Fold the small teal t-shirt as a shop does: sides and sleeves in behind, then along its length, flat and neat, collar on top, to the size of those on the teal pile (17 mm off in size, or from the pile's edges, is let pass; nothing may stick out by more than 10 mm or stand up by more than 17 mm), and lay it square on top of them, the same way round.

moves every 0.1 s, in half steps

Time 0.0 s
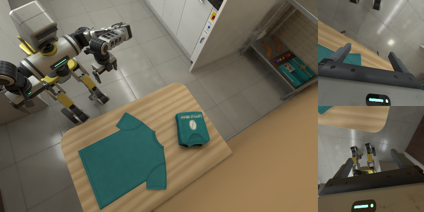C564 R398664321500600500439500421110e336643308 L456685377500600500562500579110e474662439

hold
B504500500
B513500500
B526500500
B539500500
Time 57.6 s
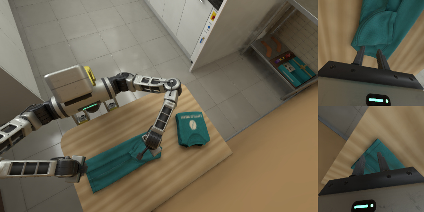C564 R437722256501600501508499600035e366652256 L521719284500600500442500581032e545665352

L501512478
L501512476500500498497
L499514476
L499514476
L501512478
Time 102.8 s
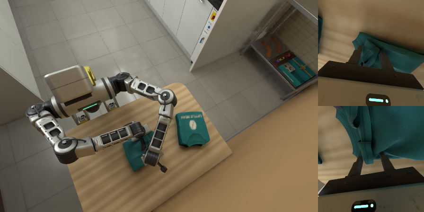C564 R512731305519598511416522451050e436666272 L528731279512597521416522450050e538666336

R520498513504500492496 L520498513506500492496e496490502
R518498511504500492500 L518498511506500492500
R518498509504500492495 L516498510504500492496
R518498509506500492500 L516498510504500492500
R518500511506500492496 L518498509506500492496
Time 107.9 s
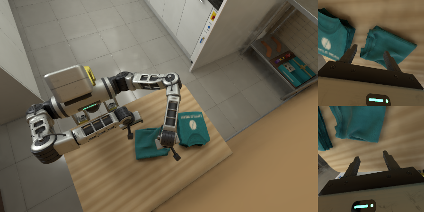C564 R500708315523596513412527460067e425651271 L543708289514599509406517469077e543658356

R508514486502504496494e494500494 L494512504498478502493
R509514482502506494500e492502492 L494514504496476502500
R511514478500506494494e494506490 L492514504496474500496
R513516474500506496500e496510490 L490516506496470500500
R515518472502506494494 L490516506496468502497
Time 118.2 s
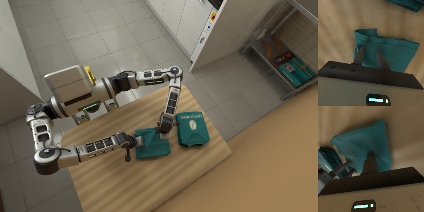C564 R513734291550587506414550488000e422661262 L539734308500600500512500401035e551673379

L520500499
L520500501e498494504
L520500501e498494504
L520500499
L520502499
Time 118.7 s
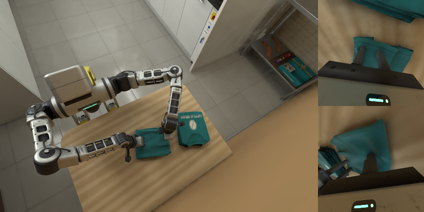C564 R513734291550587506414550488000e422661262 L544734308500600500512500401035e550672380

L520502499
L518500499
L520500499
L520500499
L520502499
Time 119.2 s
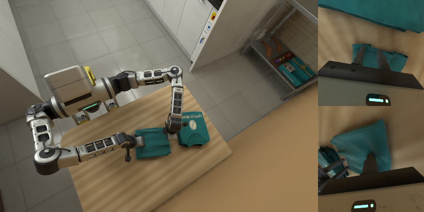C564 R513734291550587506414550488000e422661262 L549734308500600500512500401035e551673380

L518502499
L518498499
L518488499
L514476500
L504462496
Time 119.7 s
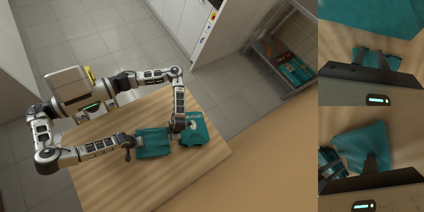C564 R513734291550587506414550488000e422661262 L554730308500600500512500401035e551673380

L494452492
L478446485
L463444477
L453452471
L451464473
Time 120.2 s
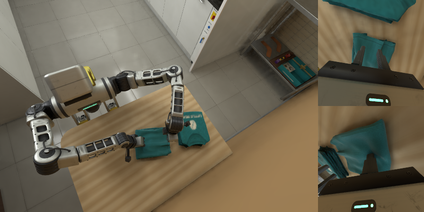C564 R513734291550587506414550488000e422661262 L545716302500600500512500401035e549667375

L470480485e492476484
L490494496e496488496
hold
hold
hold
hold
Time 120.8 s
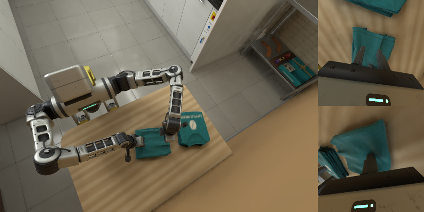C564 R513734291550587506414550488000e422661262 L542715301500600500512500401035e548664373

R500490500 L502500492500502502500
R498476500 L504498484500506502500
R496464498 L503496482500508500500
R492458498500502500500 L501496482500510498500
R490464496502510502500 L501498480500510500500
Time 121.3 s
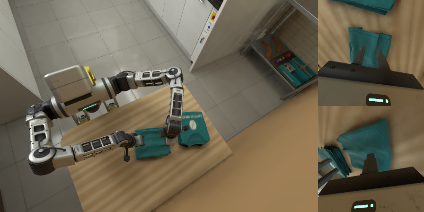C564 R511726291550587505414550490000e420659262 L543714297500600500506500400035e548663369

R492474494502518504500 L501498480500510500500
R492478492502522506500 L499498480500508500500
R492478492502524506510 L497496478498508500500
R492480492502526506506 L497496476498510500500
R492480492502528506504 L495498476500512500500
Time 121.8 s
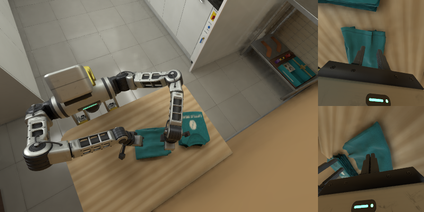C564 R509720289546589498411546508002e419652265 L543713291499600500498500400035e547662364

R490480492504528506500 L495498474500510500500
R488480492504528506500 L495498474500510500497
R488480490504528504500 L493498474500512500497
R488480490504530504504e495476518 L493496474500512500500
R486478490506532506500e497476520 L491496474500512500500
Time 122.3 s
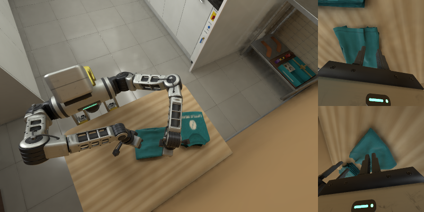C564 R505714286539592489416540538007e418646269 L541712284499600500486500401032e545661356

R486480492506532506500 L491498474500510500500
R486480490506532504500 L491498472500510500500
R486480490506532504503 L489498472498512500500
R486488490506532504500 L487496472498512500500
R486498492506532504500 L487496472500512500500
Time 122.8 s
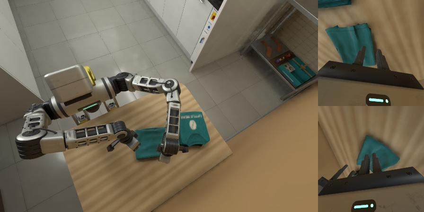C564 R501710284531594484431534564009e417642273 L538711276499600500475500403032e542661349

R486502490508534504500 L485498472500512500500
R486500490508534502503 L485498472500512500500
R486500490508534502500 L485498472500512500500
R484500490508534502500 L483496472500512498497
R484500492508534502500 L483496472498512498500
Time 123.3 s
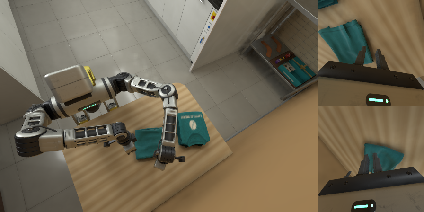C564 R497710281523596482455527585012e416640275 L533711268500600500464500407029e538661341

R484500492508536500503 L481498475498512500500
R486502490508536500500e494488510 L481498475500512500500
R486502490508534500500 L481498475500512500500
R486500492508534498500 L479496475500512500500
R486500492508534498503 L479498477500512500500
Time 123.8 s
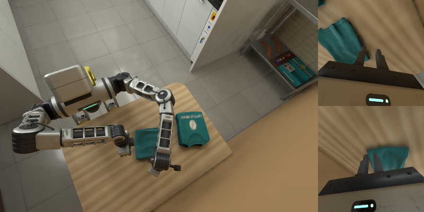C564 R493710279519597483484520597015e415638277 L529710262500600500454500411029e534661334

R486500492506532498500 L479498477500512500500
R486500492506532498500 L481500477500512500500
R488500492508534498500 L479500477500512500500
R488500492508534496500 L477500479500510500500
R488500492506532496500 L477500481498510500500
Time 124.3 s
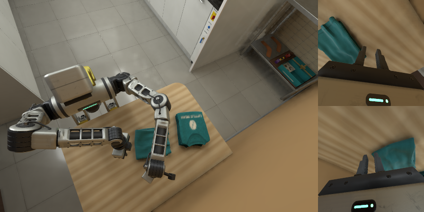C564 R489710277516597484519513597018e412636277 L522710255500600501444500417029e529662327

R488500492506530496504 L477500481498512500500
R488500492506530496500 L479500481500510500500
R488500492504530496500 L477500481500510500500
R490500494504530496500 L477500483500510500500
R492500494504530494500 L480500485500510500500
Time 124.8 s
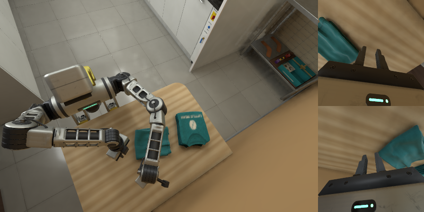C564 R486710275515598484547507588022e410634279 L516710250500600500436500424029e524662322

R492500494504528494500e492488514 L478500487500510500500
R492498494504526494503 L480500487500510500497
R492500494504524496500 L480500489500510500500
R492500494502524496500 L480500489500508500500
R492500496502524496500 L482500491500508500500
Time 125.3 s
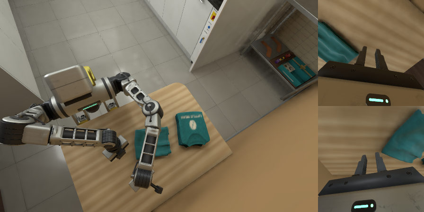C564 R484710273516597483567502574025e408631282 L510710247500600501429500430026e520663318

R494500496502522496500 L484500492500506500500
L490500494500504500500
R500500498500504498500 L496500498
R500500500
hold
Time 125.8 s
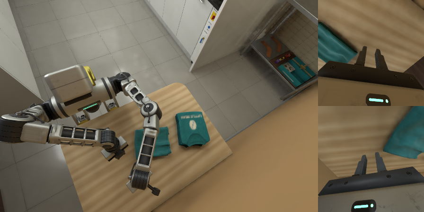C564 R483710273517597482573499568025e407630283 L508710246500600501427500432026e518663317

hold
B499500497
B498500490
B496500483
B494500477
L498500500 B493500471
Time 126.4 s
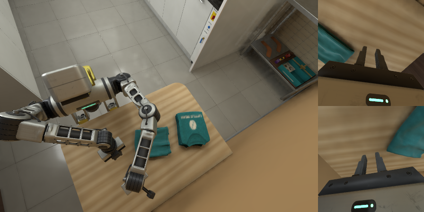C564 R479710272516597482576500565025e403630285 L502710244500600501424500435026e515663314

B492500464
B490501458
R498500500 B488501452
B487501447
L498500498 B486500442
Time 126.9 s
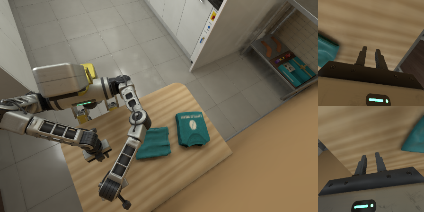C564 R461710269513597479586499551025e388630295 L480710237500600501414500449026e504663304

B485501437
B484501433
R500500500 B484501429
B483501426
B482501423
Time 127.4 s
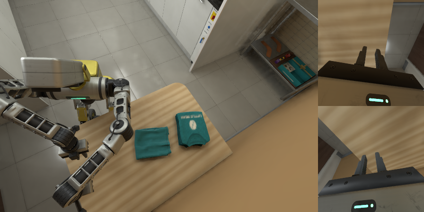C564 R433710270507597476596499526025e370630315 L443710235500600501404500473026e484663293

B481501421
B480502419
B480502418
B480502417
L498500500 B481501417
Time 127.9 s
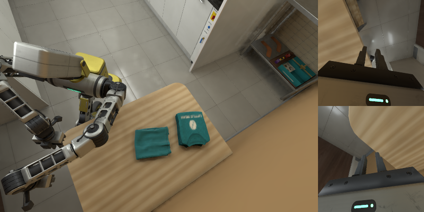C564 R402710282499597475600499495025e356630344 L401710245500600501400500504026e458663288

B481501418
L500500500 B481501419
B481502420
B481502423
R500500500 B482501426
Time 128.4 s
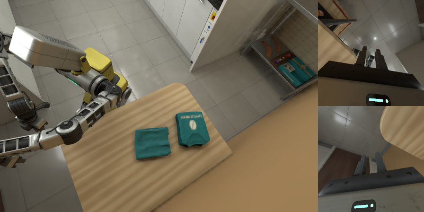C564 R379710300493597476595499468025e352630375 L367710265501600501405500532026e431663291

B483501429
B484501432
B485501436
B486501441
B488501446
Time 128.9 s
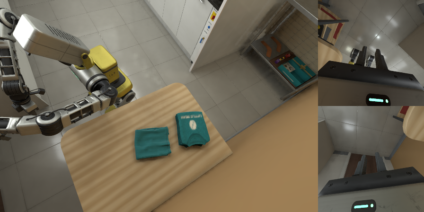C564 R361710324486597480582499442025e356630401 L340710294501600500418500558026e411663299

L502500498 B489500451
B490500457
B491500463
R502500498 B493500470
B494500476
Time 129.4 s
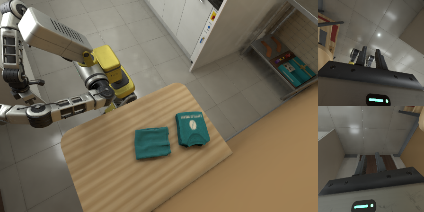C564 R355710338483597482572499431025e361630416 L330710312501600500428500569026e400663307

B496500483
L502500498 B497500489
R500500498
B495500499
B486500500
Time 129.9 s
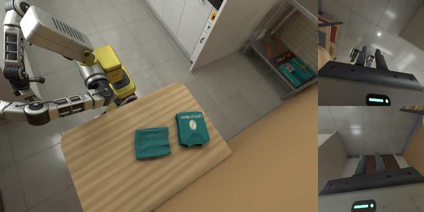C564 R354710343483597483569499427025e364630420 L327710318501600500431500572026e398663309

B475500500
B465500500
B457500500
B450500500
B444500500
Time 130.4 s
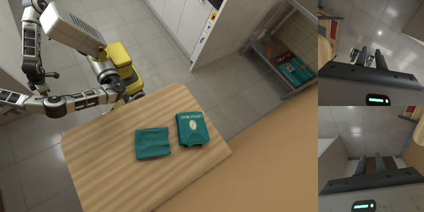C564 R372710353483597483569499427025e381630430 L345710328501600500431500572026e416663319

B439500500
B435500500
B433500500
B433500500
B435500500
